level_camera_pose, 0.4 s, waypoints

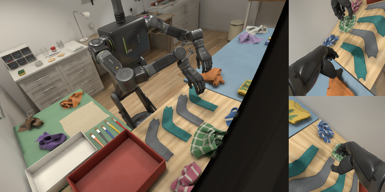R 188 622 748, -1 100 1, 70 1 -71, 47, tips 16 20 124, 21 80 125, 4 84 125, -12 83 122, -27 85 109. L 277 642 968, 0 100 0, -27 0 96, 45, tips 16 -21 124, 21 -79 125, 4 -83 125, -12 -83 122, -27 -85 109. Base. Camera 1619, -11 64 76, 99 17 0
R547655437499600501570501429047t500500500i500500500m500500500r500500500l500500500 L569660492500600500473500596045t500500500i500500500m500500500r500500500l500500500 B500500500

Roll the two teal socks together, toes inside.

R558665443500600500571500429056t500491501i500503500m500498500 L563670493500600500492500600056t500509500i500497500
